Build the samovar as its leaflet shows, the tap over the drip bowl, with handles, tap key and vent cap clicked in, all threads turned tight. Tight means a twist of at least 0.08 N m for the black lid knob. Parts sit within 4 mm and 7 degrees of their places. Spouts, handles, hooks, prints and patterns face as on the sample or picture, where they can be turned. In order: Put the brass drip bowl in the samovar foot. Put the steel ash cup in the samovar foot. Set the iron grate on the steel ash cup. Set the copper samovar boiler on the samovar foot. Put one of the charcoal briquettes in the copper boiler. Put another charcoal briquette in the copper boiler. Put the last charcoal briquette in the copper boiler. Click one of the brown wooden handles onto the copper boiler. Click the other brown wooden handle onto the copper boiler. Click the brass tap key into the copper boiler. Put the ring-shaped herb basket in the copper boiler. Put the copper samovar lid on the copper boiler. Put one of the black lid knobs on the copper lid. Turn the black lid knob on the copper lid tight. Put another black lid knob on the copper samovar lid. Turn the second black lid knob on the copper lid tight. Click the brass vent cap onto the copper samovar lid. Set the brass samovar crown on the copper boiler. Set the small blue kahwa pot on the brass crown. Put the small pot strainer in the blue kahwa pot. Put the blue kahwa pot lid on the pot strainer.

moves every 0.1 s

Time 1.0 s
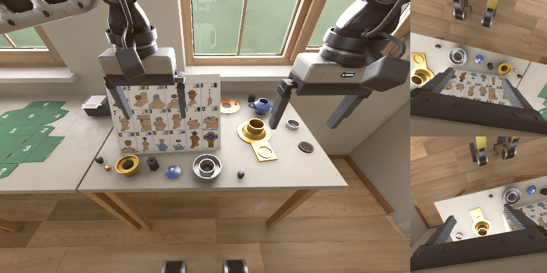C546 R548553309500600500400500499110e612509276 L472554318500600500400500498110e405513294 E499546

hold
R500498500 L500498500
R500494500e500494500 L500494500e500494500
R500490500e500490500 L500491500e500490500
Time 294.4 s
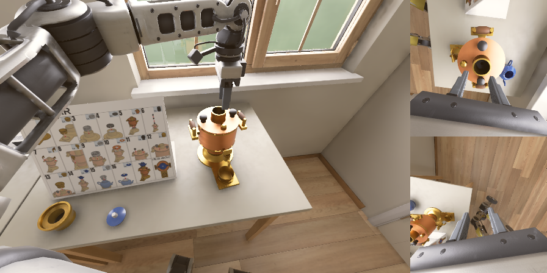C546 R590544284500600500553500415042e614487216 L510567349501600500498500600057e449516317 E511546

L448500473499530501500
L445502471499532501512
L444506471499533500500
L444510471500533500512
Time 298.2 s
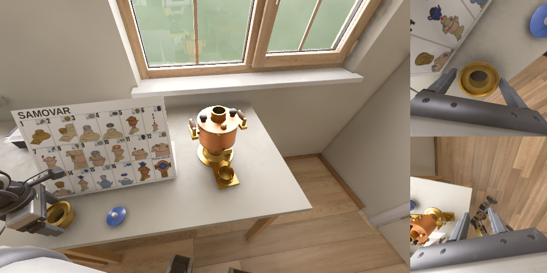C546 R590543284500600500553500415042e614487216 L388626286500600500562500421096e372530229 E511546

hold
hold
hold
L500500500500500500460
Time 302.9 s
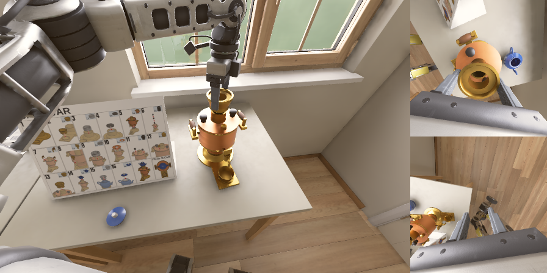C546 R590543284500600500553500415042e614487216 L510566352500600500538500592079e447515317 E511546

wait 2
L500502500
L500504500
L500505501
L499504501
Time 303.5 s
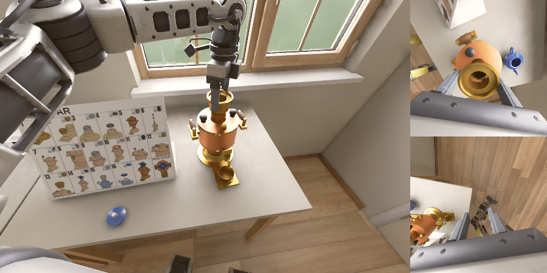C546 R590543284500600500553500415042e614487216 L510568352500600500538500592079e447515317 E511546

L500505500
L500505500
L500505500
L500505500
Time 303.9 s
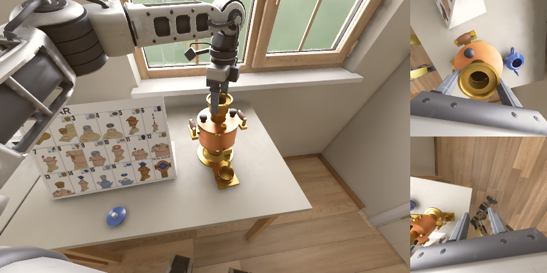C546 R590543284500600500553500415042e614487216 L510570352500600500538500592079e447517317 E511546

L500505500
L500505500
L500505500
L500504500
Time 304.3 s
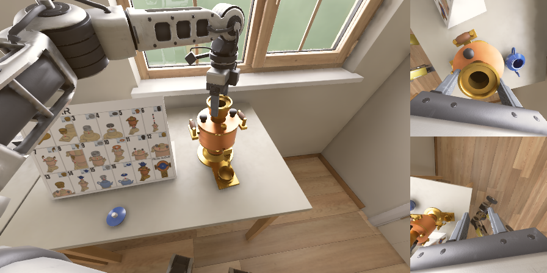C546 R590543284500600500553500415042e614487216 L510573352500600500538500592079e447518317 E511546

hold
hold
L500501500500500500511
hold
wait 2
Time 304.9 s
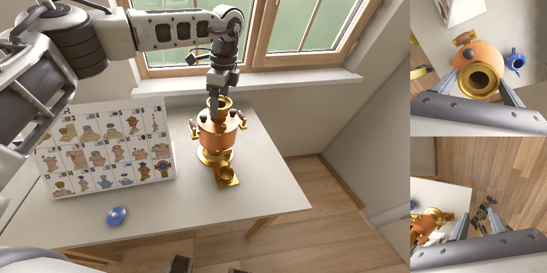C546 R590543284500600500553500415042e614487216 L510573352500600500538500592090e447518317 E511546

hold
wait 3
L500495500
L500488500
L500478500500501500500
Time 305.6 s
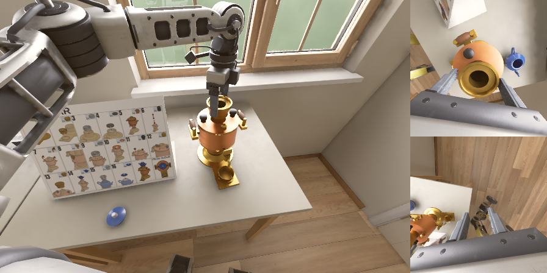C546 R590543284500600500553500415042e614487216 L510571352500600500538500592090e447517317 E511546

L500473500500503500500
L500474500500507500500
L500480500500512500500
L500488500500519500500
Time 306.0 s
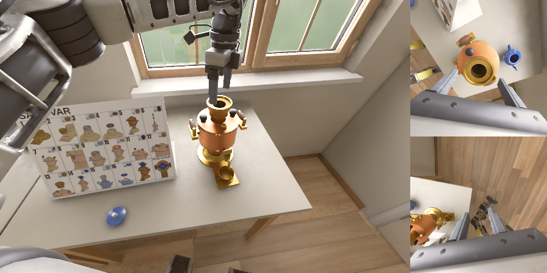C546 R590543284500600500553500415042e614487216 L510560352500600500548500588090e448512316 E511546

L500494500500525500500
L500497500500527500500
L500499500500526500500
L500500500500523500500
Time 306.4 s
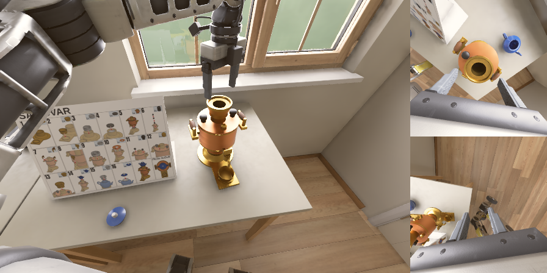C546 R590543284500600500553500415042e614487216 L510558352500600500574500567090e448512316 E511546

L500500500500518500500
L500499500500512500500
L500499500500507500500
L500500500
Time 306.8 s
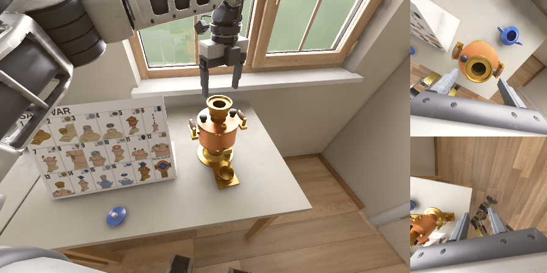C546 R590543284500600500553500415042e614487216 L510558352500600500588500547090e448513316 E511546

hold
L500500500500500500500
hold
hold
B500500504
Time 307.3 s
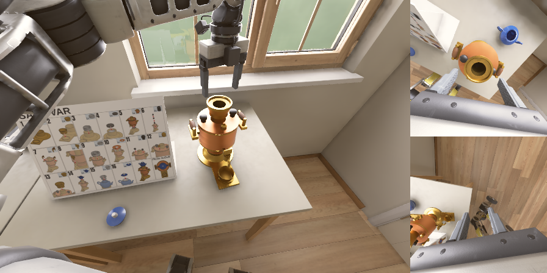C546 R590543284500600500553500415042e614487216 L510558352500600500589500546090e448513316 E511546

B501500511
B501500519
B501500527
L499500500 B501500534
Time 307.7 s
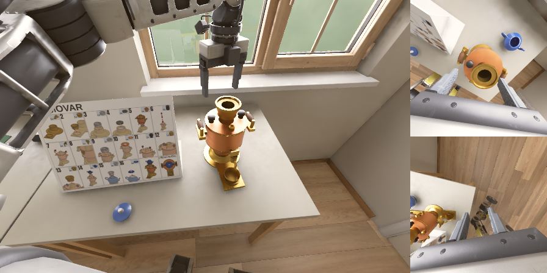C546 R590543284500600500553500415042e614487214 L510558352500600500589500546090e449513317 E511546

B502500541
R499500501 L499501501 B503500548
L499501501 B503500555
B503500561
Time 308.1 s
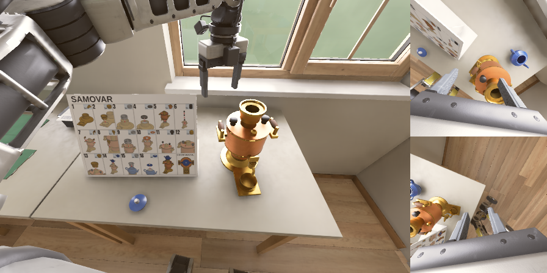C546 R590543284500600500553500415042e613487213 L510558352500600500589500546090e450513317 E511546

B503500566
B503500570
B503501574
L499500500 B504501577
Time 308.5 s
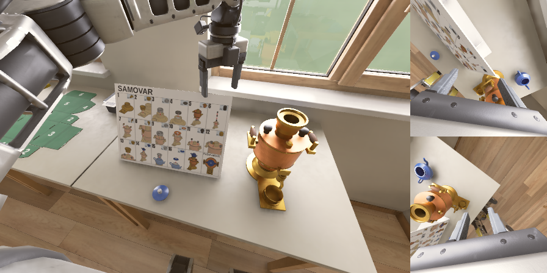C546 R590543284500600500553500415042e613487213 L509558352500600500589500546090e450513317 E511546

B504500580
R500500501 B504500582
B504500583
B504500583
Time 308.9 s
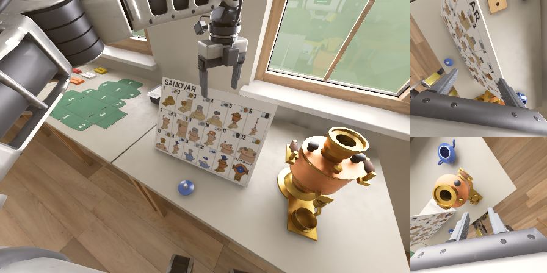C546 R590543284500600499553500415042e613487213 L509558352500600500589500546090e450513317 E511546

B504500583
B504501581
B504501579
B504500577
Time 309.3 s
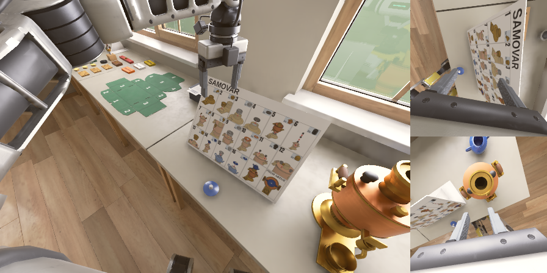C546 R590543284500600499553500415042e614487216 L509558352500600500589500546090e447513316 E511546

B503500574
B503500569
B503500564
B503500559
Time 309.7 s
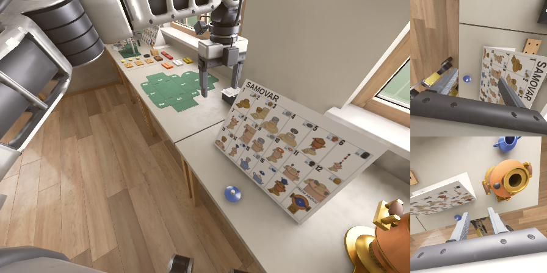C546 R590543284500600499553500415042e614487216 L509558352500600500589500546090e448513316 E511546

L501500500 B503500553
R500500499 B502500547
B502500540
B502500533
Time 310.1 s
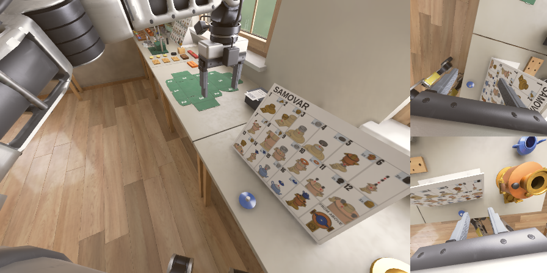C546 R590543284500600500553500415042e614487215 L510558352500600500589500546090e449513317 E511546

L501500499 B501500525
R501500500 B501500518
R501500498 L501499499 B500500510
R501500499
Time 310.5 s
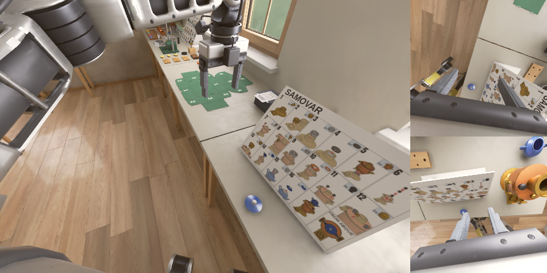C546 R590543284500600500553500415042e614487216 L510558352500600500589500546090e448513316 E511546

hold
hold
hold
E499500
E488500
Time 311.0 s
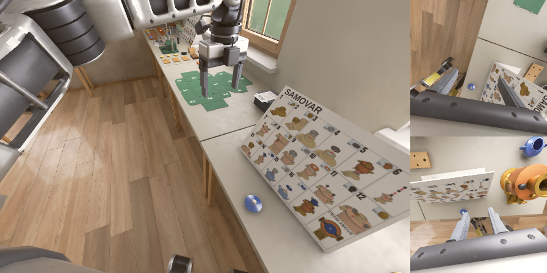C546 R590543284500600500553500415042e614487216 L509558352500600500588500547090e448513316 E511546

E464500
E433499
E402498
E375498
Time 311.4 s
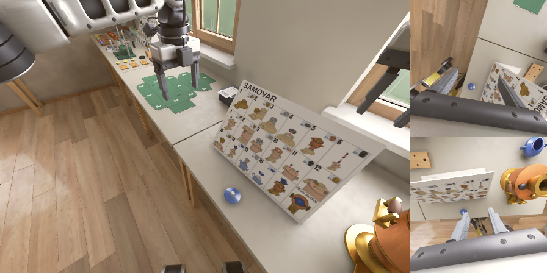C546 R571544309500600500575500434042e613487250 L474558350500600500571500570090e425513297 E494546

E355497
E344497
E343497
E352498
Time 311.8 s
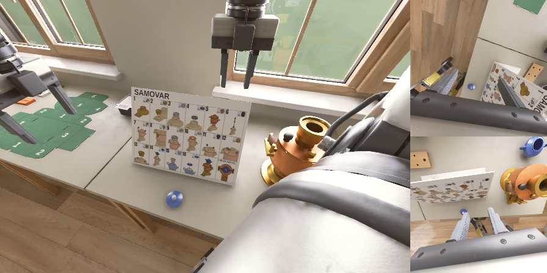C545 R516544335500600500599500486042e584488310 L413559316500600500521500598090e401513246 E461545

E369498
E395498
E427499
hold
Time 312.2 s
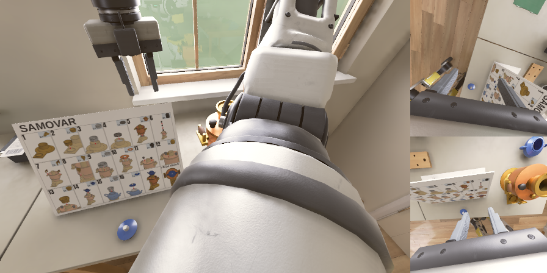C544 R462544330500600500593500538042e533488342 L381559262500600500469500595090e406513195 E430545

hold
hold
hold
hold
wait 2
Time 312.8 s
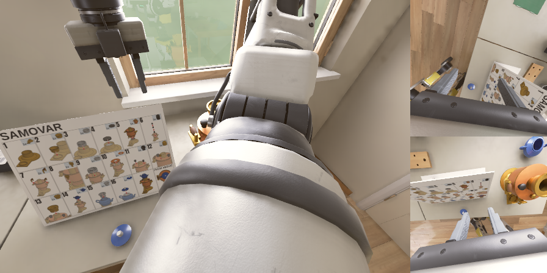C545 R458544328500600500591500541042e529488343 L380559257500600500466500594090e407513191 E428545

R503502504500498500500
R507504508500495500493
R513509515500491500500
R519513522500487500491
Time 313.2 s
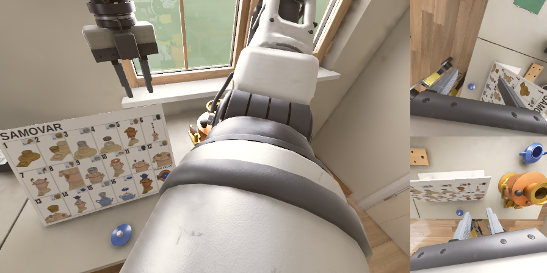C544 R462547333500600500587500550026e532493345 L380559257500600500466500594090e408513191 E428545

R523516527500484500500
R525517529500483500500e525539509
R526518529501481500491e528516495
R528519531501480500500e530496484
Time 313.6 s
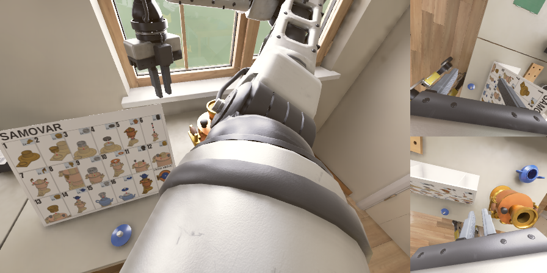C545 R473554346500600500570501571017e543507348 L380559257500600500466500594090e408513191 E428545

R530520534501480499492e529493482
R533522538501478500500
R535524540500476500500
R536524541500475500500
